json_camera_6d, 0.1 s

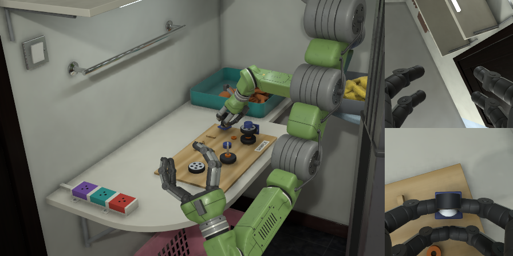R 139 -24 2038, -30 63 72, 73 -33 60, 17, tips 19 -17 131, 18 17 131, -18 5 131, -18 -5 130. L -18 61 1112, -39 -90 21, -87 43 23, 61, tips 19 39 147, 18 -39 147, -18 -39 147, -18 39 147. Base. Camera 1697, -4 -90 -44
{"right": {"position": [0.139, -0.024, 2.038], "rotation": [-0.610, -0.705, 0.361, 0.732, -0.328, 0.597], "gripper": 0.017, "thumb": [0.019, -0.017, 0.131], "index": [0.018, 0.017, 0.131], "middle": [-0.018, 0.005, 0.131], "ring": [-0.018, -0.005, 0.130]}, "left": {"position": [-0.018, 0.061, 1.112], "rotation": [0.293, 0.095, 0.951, -0.873, 0.432, 0.226], "gripper": 0.061, "thumb": [0.019, 0.039, 0.147], "index": [0.018, -0.039, 0.147], "middle": [-0.018, -0.039, 0.147], "ring": [-0.018, 0.039, 0.147]}, "base": [0.000, 0.000, 0.000]}

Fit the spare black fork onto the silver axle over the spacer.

{"right": {"position": [0.138, -0.028, 2.036], "rotation": [-0.572, -0.722, 0.389, 0.764, -0.298, 0.572], "gripper": 0.002, "thumb": [0.019, -0.009, 0.127], "index": [0.018, 0.004, 0.125], "middle": [-0.018, -0.006, 0.124], "ring": [-0.018, 0.006, 0.124]}, "left": {"position": [-0.019, 0.061, 1.113], "rotation": [0.293, 0.095, 0.951, -0.873, 0.432, 0.226], "gripper": 0.062, "thumb": [0.019, 0.039, 0.147], "index": [0.018, -0.039, 0.147], "middle": [-0.018, -0.039, 0.147], "ring": [-0.018, 0.039, 0.147]}, "base": [0.000, 0.000, 0.000]}
